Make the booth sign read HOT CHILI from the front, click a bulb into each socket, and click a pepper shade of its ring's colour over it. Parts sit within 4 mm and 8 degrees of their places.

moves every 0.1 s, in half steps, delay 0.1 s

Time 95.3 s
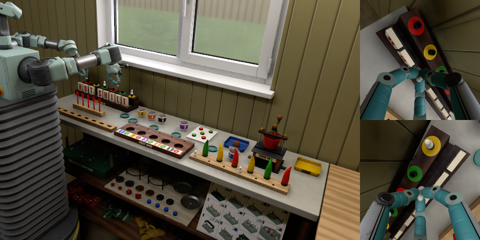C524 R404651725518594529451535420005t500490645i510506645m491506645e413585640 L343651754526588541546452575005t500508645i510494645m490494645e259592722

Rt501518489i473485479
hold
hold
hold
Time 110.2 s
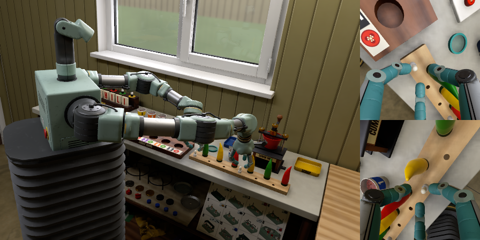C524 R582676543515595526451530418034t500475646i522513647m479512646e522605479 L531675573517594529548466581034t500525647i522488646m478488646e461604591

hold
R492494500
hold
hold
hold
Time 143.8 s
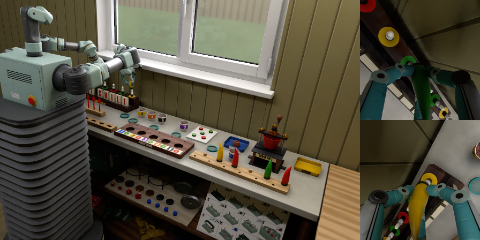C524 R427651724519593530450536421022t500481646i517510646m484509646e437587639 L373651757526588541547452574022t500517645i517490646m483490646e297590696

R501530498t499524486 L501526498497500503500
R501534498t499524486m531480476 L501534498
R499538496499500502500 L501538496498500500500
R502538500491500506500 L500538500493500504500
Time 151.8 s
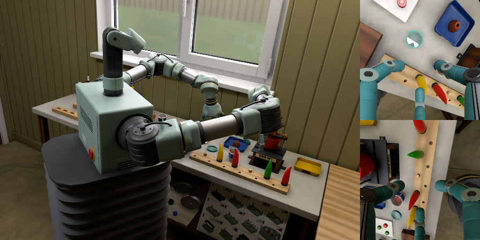C524 R593646534518597514419523446059t500463647i532518646m467519646e566580457 L551656586523596515580473554059t500538647i532481647m468481647e473584603

hold
hold
hold
R519508495502488500500 L508498475500488500500
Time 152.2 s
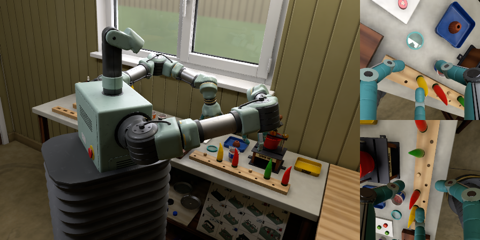C524 R592646535518597514419523446059t500463647i532518646m467519646e566580457 L551656587523596515580473554059t500538647i532481647m468481647e473584604

R538520496501474498500 L517500454500474500500
R559532495501462498500 L526502433500462500500
R569538495501456496500 L534502421500456502500
R575540493501454496500 L534502415500454502500
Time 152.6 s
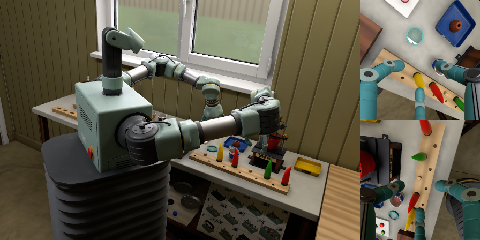C524 R596648535517597516425524438059t500463647i532518646m467519646e566582457 L553656582521596517574473562059t500538647i532481647m468481647e478584600

R573544494501454496500 L534504415500454502500
R563548494501458496500 L528516425500460500500
R548550496501466498500 L522526441500468500500
R528538497501478498500 L513524464500478500500
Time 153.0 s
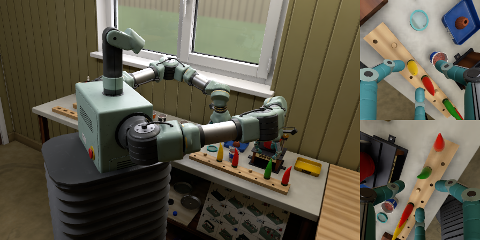C524 R609657534514597521445525421059t500463647i532518646m467519646e566591461 L559658568515596522555474579059t500538647i532481647m468481647e491585588

hold
hold
hold
L496498499
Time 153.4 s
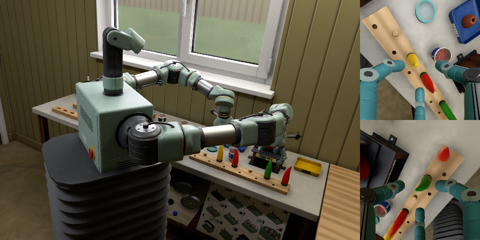C524 R612661534513597522451526417059t500463647i532518646m467519646e566594461 L561661565513596523549474583059t500538647i532481647m468481647e493587586

hold
R496502499t500504500i497498500m503498500 L496500499t500495500i497502500m504502500
R494514501t500505500i496498500m504498500 L495514503i496502500m504503500
R493532504t500505500m504498500 L493532506498502499500t500495500i496502500m504503500
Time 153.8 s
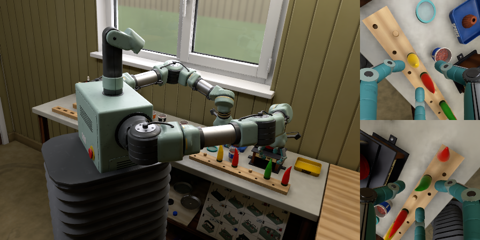C524 R612661534513597522451526417055t500465647i531518646m469518646e566594461 L561661565513596523549474583055t500535647i531482647m469482647e494587586

R493556504500502498500t500505500i496498500m504498500 L493556506t500495500i496502500m504503500
R494574501t500505500i496498500m504498500 L495574503t500495500i496502500m504502500
R494582500t500505500m504498500 L496584501t500495500i496503500m504502500
R496580499t500505500i496498500m504498500 L498582499500500500500t500495500i496503500m504502500
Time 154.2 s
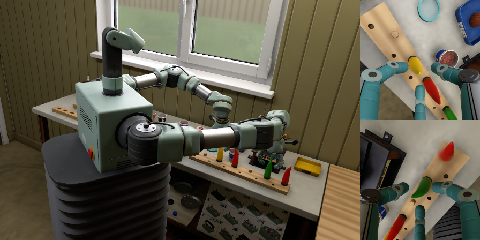C524 R612671535514597522450526417043t500472646i526515646m474515646e566600463 L560671565514597522550474583042t500528647i526485646m474485647e493594587

R498566499t500505500m504498500 L497568497t500495500i496503500m504502500
R497548497t500505500i497498500m504498500 L498548499t500495500i496502500m504502500
R495528497t500505500i496498500m504498500 L496528499t500495500i496502500m504503500
Rt500505500m504497500 Lt500495500i496502500m504503500
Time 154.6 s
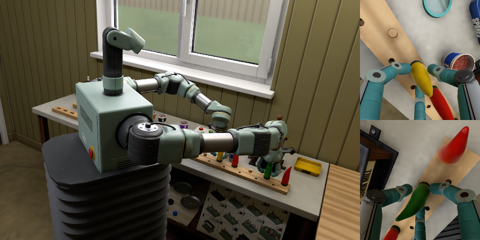C524 R612681534514597522450526417032t500478646i522513646m478513646e565606464 L560681565513597522550475583031t500522647i521488647m479488647e494601586

R496504499t500505500i496498500m504497500 L496504499t500495500i496502500m504503500
Rt500505500i497498500m504497500 L498500499t500499500i496502500m505502500
Rt500499500i497498500m499500500 L498502499t500495498i495503498m505503498
R496494499t500504498i496497498m505497498 L498496499t500486493i484509491m517509491
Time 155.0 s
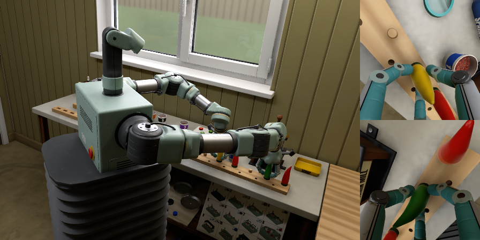C524 R612682535514597522450526417027t500481647i519511647m481511647e565607464 L560681565514597522550474583026t500520647i519489647m482490647e494601586

R496470499t500514493i484491492m517490491 L498470500t500477487i474515483m526515482
R493436498t500523488i476486485m527485484 L497436503t500475486i472516481m529516480
R479398497502508500500t500518491i480489488m522487487 L496398517503508497500i472516481
R457376494503516497500t500516492 L491378537505516495500
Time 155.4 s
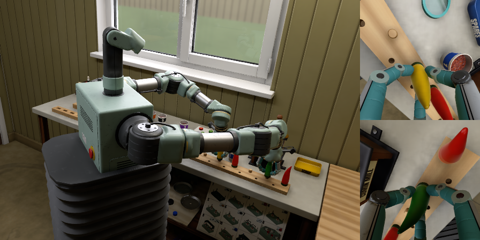C524 R611675535514597522450526418023t500484646i518510646m483511646e566602462 L560675566514597522550474582022t500517646i518490646m483490646e493596587

R432370492505526495500 L489372563508526492500
R411376492507534494500 L486376582510534489500t500478488
R399382491507540494500 L487382594511540487500
R395388492507542494500t500518491i477488486m523484485 L486388599511542487500
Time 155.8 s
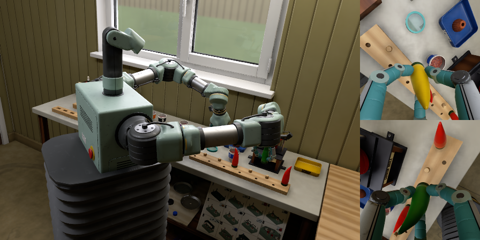C524 R600655534520595523438530428023t500483646i518510646m483511646e568587453 L559656577522595523561468572022t500517646i518490646m483490646e484584595

R405400493505540495500t500520489i474486484m525483483 L488400592511538487500
R420416493505534495500t500522487i472485481m528481480 L490416575510532489500
R449446494 L492444550506520492500
R472470495t500517491i479488487m522485486 Lm527518480
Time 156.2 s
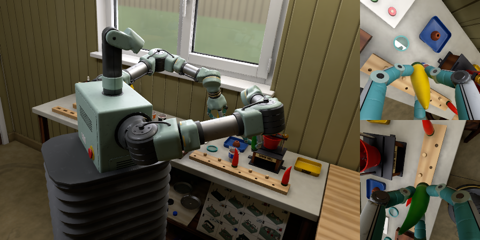C524 R587642533528594521427535442022t500484645i517511645m482511646e566576450 L557642590533592523571460558022t500517646i518490646m483490646e473577602

R489488497500504500500t500515493i481489489m521487488
hold
L500496498
hold
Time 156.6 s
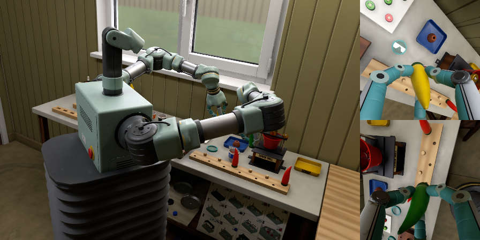C524 R586641532528594520426535443023t500483646i518510646m482511646e566575450 L558641591534591523572459556022t500517646i517490646m483490646e472577603

hold
B500503502
B500509505
B500516508
B500523512
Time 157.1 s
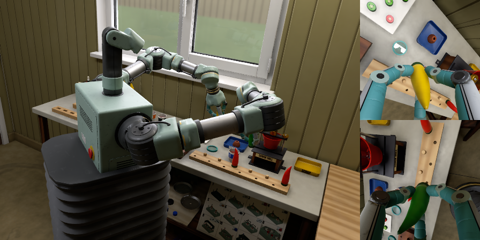C524 R585640535528594521426535442023t500483646i518510646m482511646e565575455 L556640593533591524571459557022t500517646i517490646m483490646e469577605

B500530516
B499537519
B499542522
L496498499500502500500 B499547525
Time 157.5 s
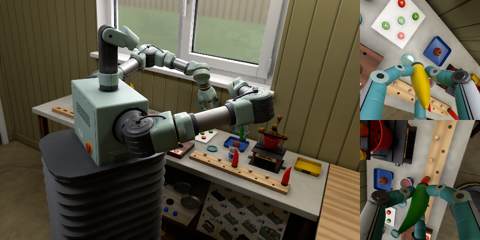C524 R575641553527594522429535439023t500483646i518510646m482511646e558575473 L543641610532591525569459560022t500517646i517490646m483490646e455577619

B499552528
B498557530
B498561533
B498565535
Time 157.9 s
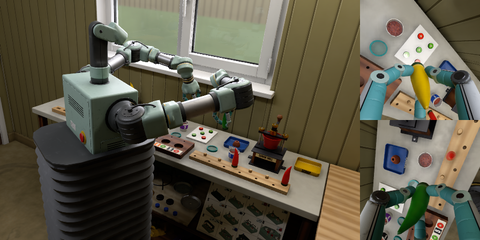C524 R557641581525594524434535433023t500483646i518510646m482511646e546575502 L521641635530591528564459565022t500517646i517490646m483490646e430577638

B498568537
B497571537
L496496499 B497572538
R497496497 B497573539
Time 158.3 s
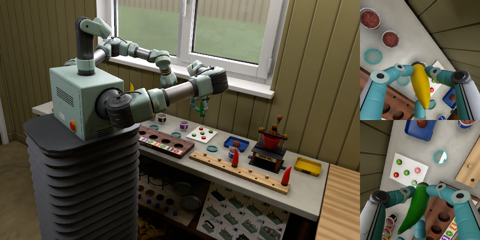C524 R533641612523594526440535428023t500483646i518510646m482511646e532575527 L492641663527591530558459571022t500517646i517490646m483490646e406577654

Rm521486487 B498574540
B498574540
B497573539
B497571538
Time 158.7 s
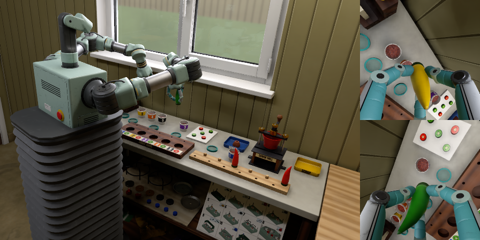C524 R496640650520594529450535421023t500483646i518510645m482510646e503575570 L449641695524591533548459577022t500517646i517490646m483490646e360577679

B498569537
Li472517480 B498566536
B498563534
B498560531
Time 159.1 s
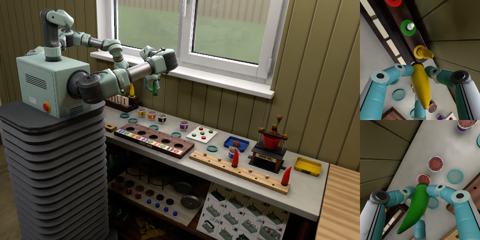C524 R462640678517594530459535416023t500483646i518510645m482510646e478575599 L410641718520591535540459582022t500517646i517490646m483490646e325577692

B499555529
B499550527
B499545524
B499539521
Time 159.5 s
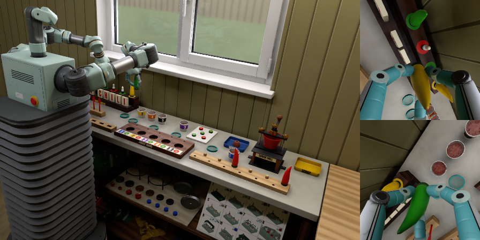C524 R433640698514594532466535413023t500483646i518510645m482510646e456575619 L378641733517591537533459585022t500517646i517490646m483490646e297577700

B499533517
B499526514
B500520510
B500513507
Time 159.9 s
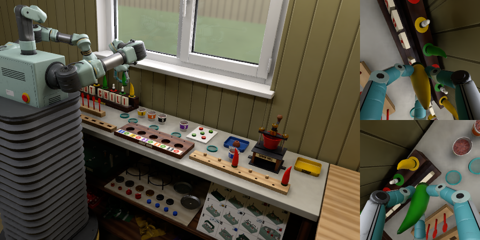C524 R416640708513594532470535411023t500483646i518510645m482510646e444575629 L360641741515591538529459587022t500517646i517490646m483490646e282577703

hold
hold
hold
hold
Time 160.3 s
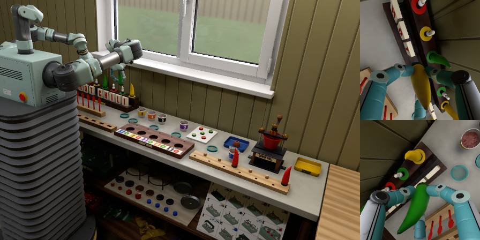C524 R413640709512594532470535411023t500483646i518510645m482510646e443575630 L357641742515591538529459587022t500517646i517490646m483490646e280577703

hold
hold
R493502520509506496500 L495504522511506495500
R490508542516512492500 L495510545522512490500t500479489m528518479
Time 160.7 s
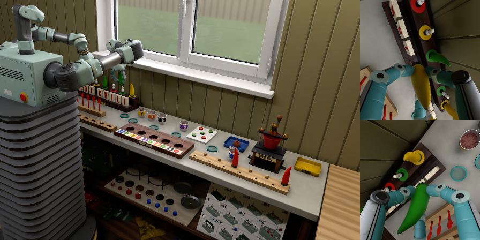C524 R413640709512594533470535411023t500483646i518510645m482510646e443575630 L357640742515591538529459587022t500517646i517490646m483490646e280577703

R486516566526518487500 L492516568533518485500
R481518579531522486500 L492520581537522484500
R480520584535524485500 L489522585541522481500
R478518584535524485500 L488522583541524481500
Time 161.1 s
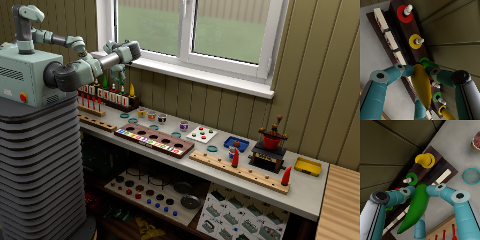C524 R412643718520589541466545418023t500483646i518510645m482510646e438577635 L356643751523584549532446578022t500518646i517490646m483491646e275581704

R481520573531522486500t500517492i479489488m523486486 L490522573535522485500
R486518559522520490500t500516492i480489489m521486487 L492520558525520492500
R492518543504514501500 L496518542505512503500
R497516530486508512500 L500516531485506514500
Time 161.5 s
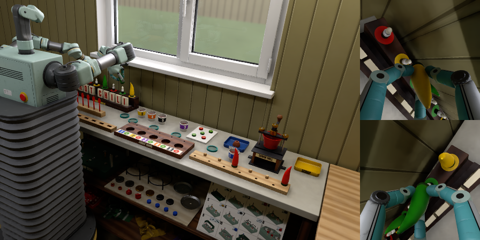C524 R409646732533579552460562432023t500483646i517510646m482510646e428583644 L355647765537571560536429561022t500518646i517490646m483491646e268591705

R501516518472502520500 L503514520469502522500
R501514510467500523500 L504512509463502524500
R501510504 L504506501471502518500
R498504499486498510500
